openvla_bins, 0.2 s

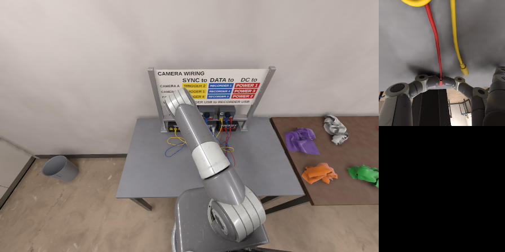R 170 369 951, 16 91 38, 99 -16 -2, 4, tips 0 -17 158, 30 122 160, 0 11 161, -30 125 157. Base. Camera 984, 0 -62 -79

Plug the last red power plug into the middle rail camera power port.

128 128 128 128 128 128 0 128 133 123 128 125 131 128 118 119 128 123 132 128 128 128
